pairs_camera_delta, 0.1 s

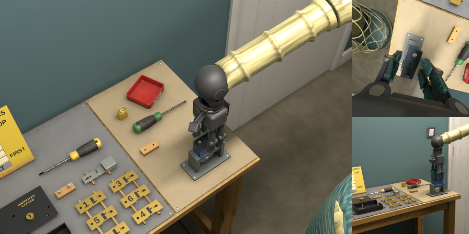R 89 55 1364, 1 59 81, -60 -64 48, 51. Camera 1262, 0 -59 -80

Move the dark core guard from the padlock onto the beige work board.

position x=+0 y=+1 z=+2
